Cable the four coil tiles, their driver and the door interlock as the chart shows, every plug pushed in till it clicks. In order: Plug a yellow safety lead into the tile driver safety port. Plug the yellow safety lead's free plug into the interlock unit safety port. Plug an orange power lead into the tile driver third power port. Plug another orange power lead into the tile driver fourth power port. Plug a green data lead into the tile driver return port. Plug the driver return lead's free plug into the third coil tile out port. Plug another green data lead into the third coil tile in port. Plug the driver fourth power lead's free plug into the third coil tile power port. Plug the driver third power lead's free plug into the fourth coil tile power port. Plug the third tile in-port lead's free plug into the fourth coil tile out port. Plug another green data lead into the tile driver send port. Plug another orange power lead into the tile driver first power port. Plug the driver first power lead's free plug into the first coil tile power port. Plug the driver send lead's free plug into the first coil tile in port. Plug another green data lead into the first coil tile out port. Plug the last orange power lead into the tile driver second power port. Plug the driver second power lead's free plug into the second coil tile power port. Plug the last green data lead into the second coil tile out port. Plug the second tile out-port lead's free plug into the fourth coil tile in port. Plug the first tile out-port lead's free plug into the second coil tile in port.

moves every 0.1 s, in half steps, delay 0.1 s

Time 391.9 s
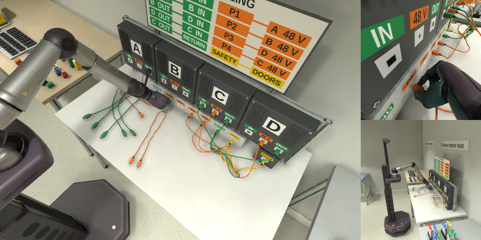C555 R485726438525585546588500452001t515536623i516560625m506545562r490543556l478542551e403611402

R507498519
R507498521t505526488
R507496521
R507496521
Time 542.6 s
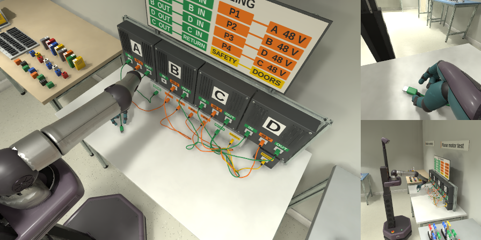C555 R427732403514582444403500475017t515525624i515569625m506544574r490540566l479540559e449643369

hold
hold
hold
hold
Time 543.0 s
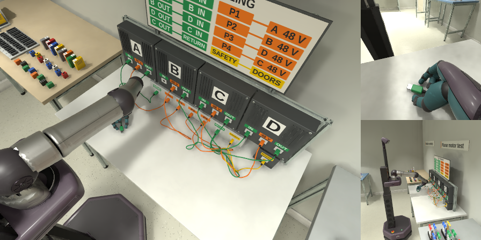C555 R428736401514582444403500476016t516525624i515569625m506544574r490540566l479540559e450644368

Rt499505500i500496500
hold
hold
Rt499505500i500496500
Ri500496500
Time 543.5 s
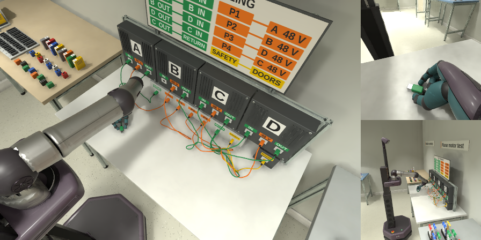C555 R428736401514582444403500476010t516529625i515565625m506544574r490540566l479540559e450644368

Rt499505500i500496500
Rt499505499i500496500
Rt499505499i501496500
Ri500496499
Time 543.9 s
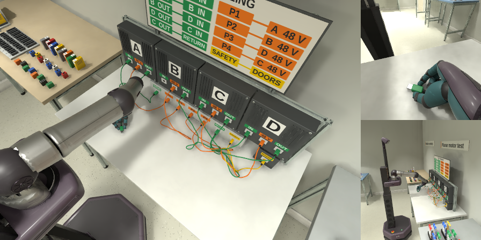C555 R428736401514582444403500476005t516533625i515562626m506544574r490540566l479540559e450644368

Rt500512496i502489496m500500497r500500498l500500498
Rt501519493i503482493r500500497
Rt501517494i503485494m500500497l501500497
Rt500510497i501491497m500500497r500500497
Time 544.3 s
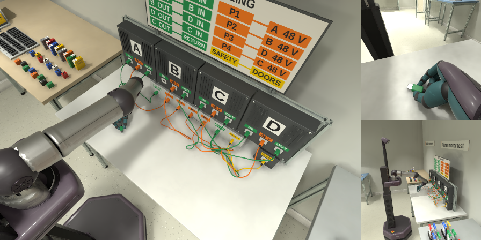C555 R428736401514582444403500476003t516534624i516560625m507544572r490540564l479540557e450644368

Rt500507498i501493498m500500497r500500497l501500498
Rm500500497r500500497l500500498
Rm500500497r500500497l500500498
Rm500500497r500500497l500500498
hold
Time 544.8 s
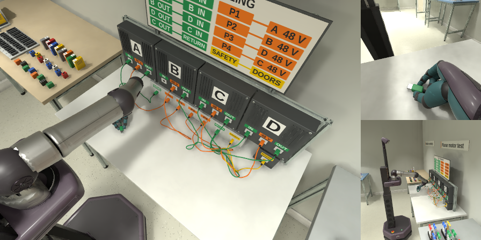C555 R428736401514582444403500476004t516534624i516561625m507544566r491539559l479540553e450644368

Rm500500497r500501498l500501498
R501486498
R501464498
R506438502502498501500m500501498r499501499l500501499
R514416508502492501500
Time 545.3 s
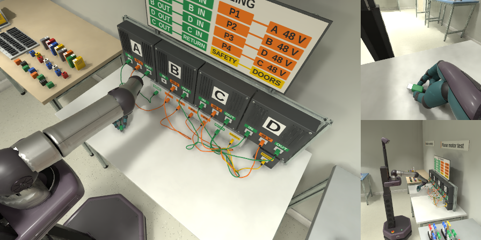C555 R428732401514582444403500476004t516534624i516561625m507544564r490541557l479541552e451641367

R526414518500484500500
R538426527500476500500r500502499
R543442531500466500500t500508498i501491497
R547454534499460502500i501492497
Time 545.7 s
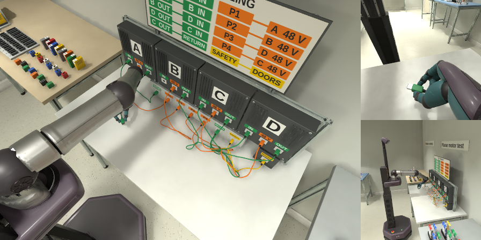C555 R433720405520582447406500465005t516534624i516561625m507545563r490542556l478542551e450635369

R543460531499454502500t501510497i502490497
R540464528498454499500t501509497i501491497
R535468524498452499500t501511497i501489497
R533470522498454499500t501513496i502487496
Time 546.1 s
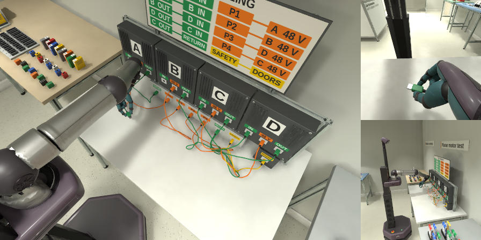C555 R441714410532582453418499443004t516534624i515561625m507545563r490543556l478541551e443634374

R530474521500454500500t501515495i502485495
R530474519500452500500t501513496i502487496
R528476518500452500500t501507498i501492498
R529476516500450500500
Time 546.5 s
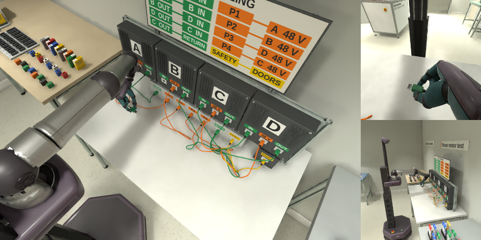C555 R446710414542582462435499424004t516534624i515561625m507545563r490543556l478541551e437632377

R525478515500452500500
R525478513500452500500
R525478513500452500500
R523478513500452500500
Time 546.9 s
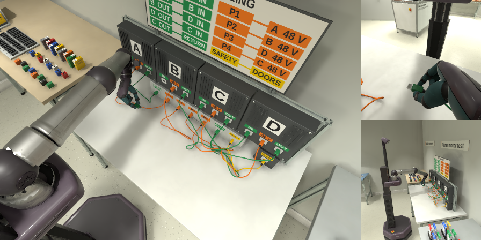C555 R450707417551582475457499410005t516534624i515561625m507545563r490543556l478541551e436628378

R523478513501454498500
R522480510500454500500
R522482510500454500500
R523482508500454500500
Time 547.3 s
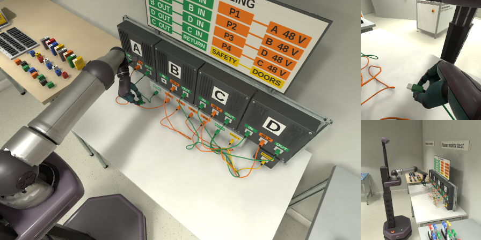C555 R454704420556582488481499402005t516534624i515561625m507545563r490543556l478541551e436621378

R522482510500454500500
R522480510500454500500
R523482508500454500500
R523482508500454500500
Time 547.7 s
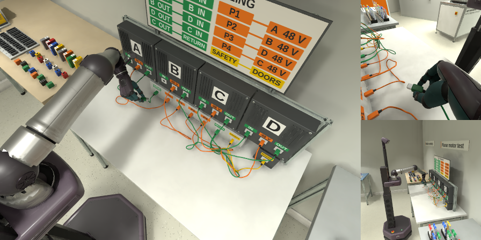C555 R458702423557582502506498400005t517534624i515561625m507545563r490543556l478541551e437614376

R523482508500454500500
R521482508500454500500
R521484508500454500500
R521484508500454500500
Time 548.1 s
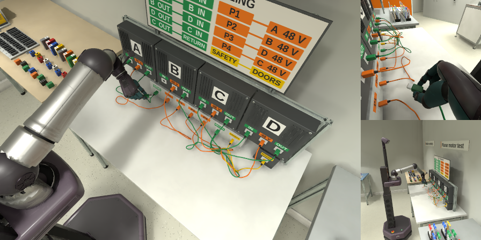C555 R461699425554582516531498405005t517534624i515561625m507545563r490543556l478541551e439607374

R521484508500454500500
R521484508500454500500
R523482508500452500500
R522484510500452500500
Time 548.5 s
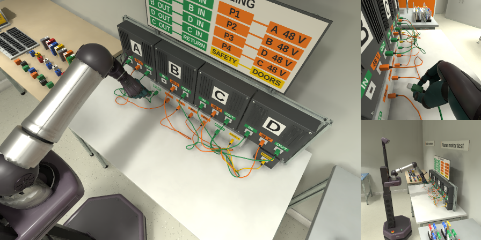C555 R464697428549582529554498416005t517534624i515561625m507545563r490543556l478541551e441600370

R527486514500454500500
R530488521500458500500
R534492528500466500500
R538496535500474500500
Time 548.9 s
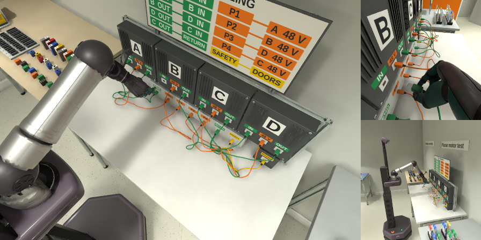C555 R468695431540582540572498431005t517534624i515561625m507545563r490543556l478541551e443596366

R539502540500482500500
R538504537
R529504529
R518502517
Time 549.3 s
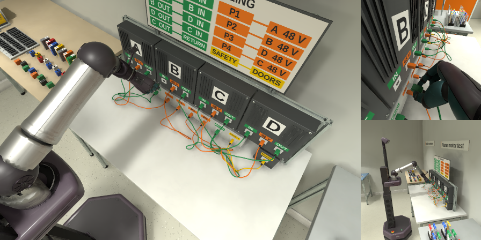C555 R474696438537583542577498437005t517534624i515561625m507545563r490543556l478541551e445598366

hold
hold
Rt499507498i502491497
hold
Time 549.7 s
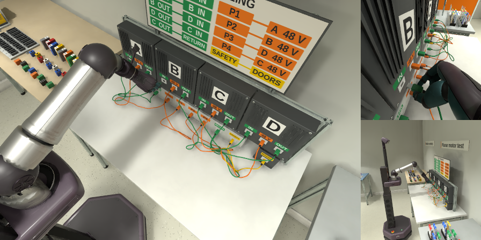C555 R475696439537583543577498437005t517534624i515561625m507545563r490543556l478541551e445599367

hold
hold
R509496505499492504500
R518496511496488507500
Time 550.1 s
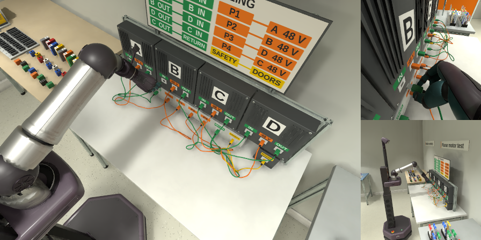C555 R475696439536583543578498437005t516533624i516560625m507545563r490543556l478541551e445599367

R520496512496488507500
R516498511496492505500
R512498509
R510498509
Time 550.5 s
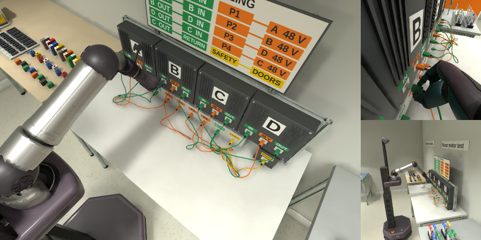C555 R477696442531585543581499442005t516533624i516560625m507545563r490543556l478541551e446599366

hold
hold
R502498501
Rt501509497i501491497
Rt501511497i501489496
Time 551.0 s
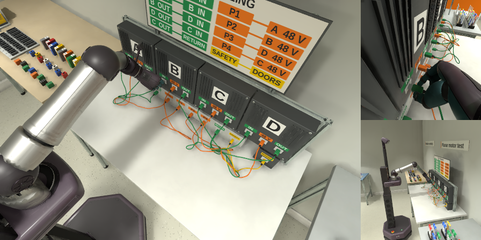C555 R478696442531585543581499442005t516533624i516560625m507545563r490543556l478541551e446600366

Rt501513496i501487495
Rt502518494i503483493
R502498501t503527489i505475488
R503498503t503529488i505473487
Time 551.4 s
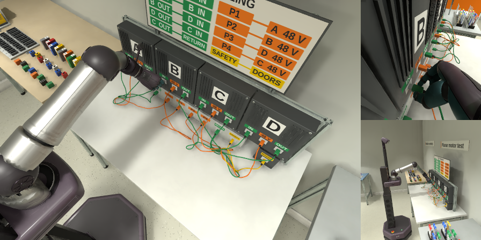C555 R478696443531585543581499442004t516533624i516560625m507545563r490543556l478541551e446600366

R505498505
R506498508
R507498512i505473487
R506498516
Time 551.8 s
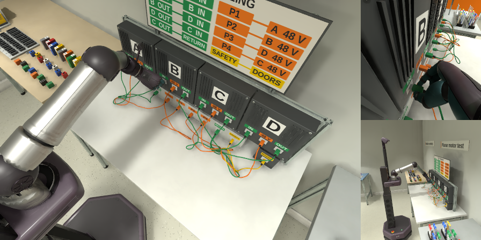C555 R479696443531585542581499442003t516534624i516560625m507545563r490543556l478541551e446601366

R507498519
R507498521
R507498519
R506498516
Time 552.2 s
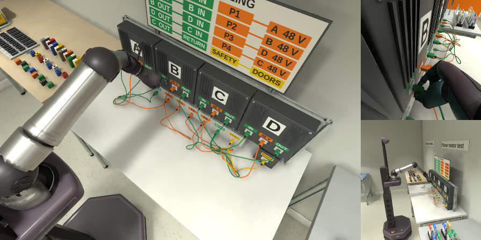C555 R480696445531585542581499441003t515535624i516561625m507545563r490543556l478541551e446602367

hold
Rt506526489
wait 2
R501498502t504514496i503485495
R499498496t499500500i500499500
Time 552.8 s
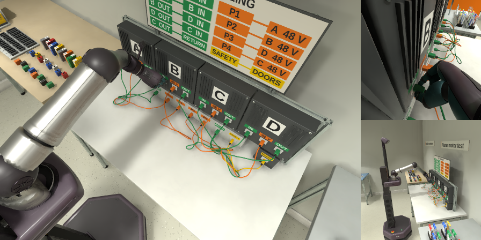C555 R480696445531585542581499441003t514536624i515561625m507545563r490543556l478541551e446603367

Rt500498500i500502500
R500496494t500496500i500503500
R495488488t501487500i500510500m500500502r500499502l500499501
R487476480t501482500i500517499m500497504r500499504l501497503
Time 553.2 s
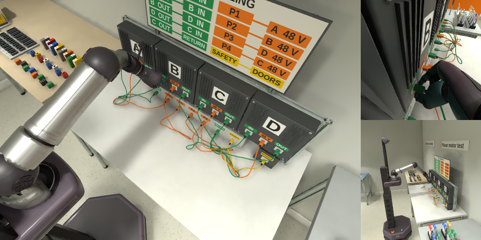C555 R480696446531585543581499442008t514533624i515565625m507545563r490543556l478541551e446601367

R472464465i500512500m500498507l500498505
R457458451t501492500i500505500m500499508r500499506l500499503
R444456439l500500502
R436458431m499501504r500499505l501500502
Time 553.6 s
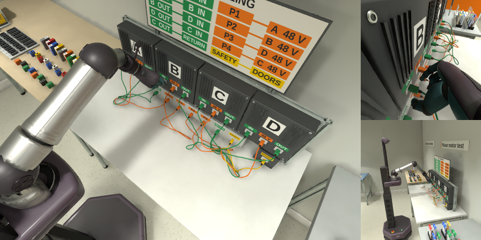C555 R475691440531585543581499442030t515516624i515578625m507543571r490541562l478539555e446593363

R430458423r500500502
R428458414m500500502r500500502l500500502
R423456404m500500501l500500502
R416454396
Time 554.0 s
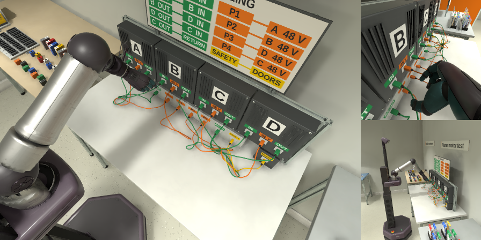C555 R464684428531585543581499442030t515516624i515578625m506544574r490541566l479539558e443582357

R417452394l500500502
R420454397
R424456400
R429458404
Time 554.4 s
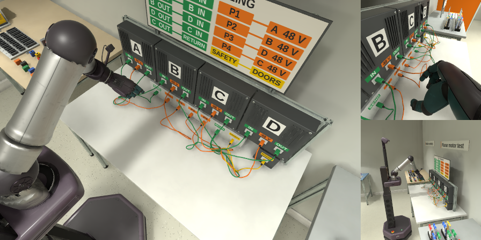C555 R451677412531585543581500442030t515516624i515578625m506544574r490541566l478539560e439571350

R438462417
R450470432
R468482456
R484490477
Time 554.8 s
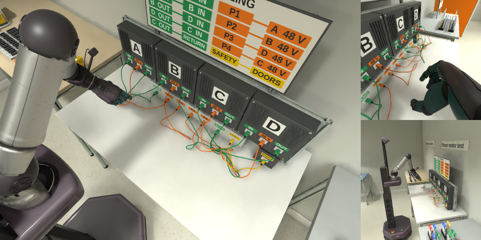C555 R442671400531585543581499442030t515516624i515578625m506544574r490541566l478539560e434563344

hold
hold
hold
hold
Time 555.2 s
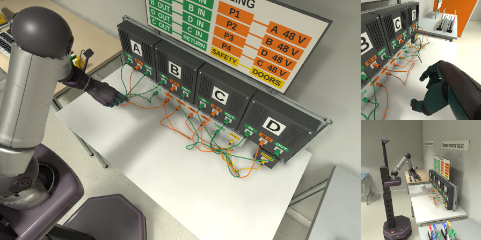C555 R441671398531585543581499442030t515516624i515578625m506544574r490541566l478539560e434563344

hold
hold
hold
hold
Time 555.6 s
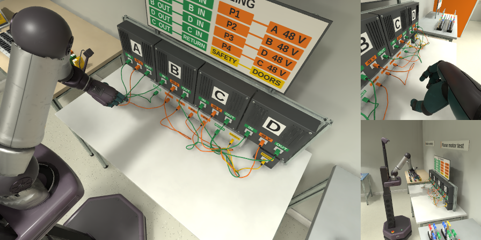C555 R441671398531585543581499442030t515516624i515578625m506544574r490541566l478539560e434563344

hold
hold
hold
hold
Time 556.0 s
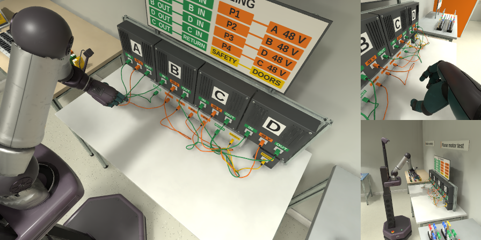C555 R441671398531585543581499442030t515516624i515578625m506544574r490541566l478539560e434563344

done
